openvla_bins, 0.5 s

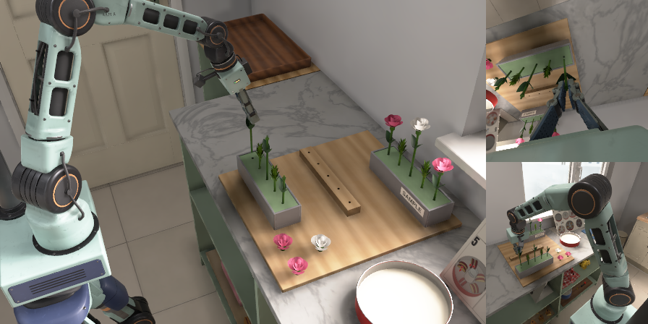R 24 -129 1434, 37 64 67, -37 -56 74, 8. Base. Camera 1042, -6 -77 -64

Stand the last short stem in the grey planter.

129 145 142 128 128 128 12 128 128 128
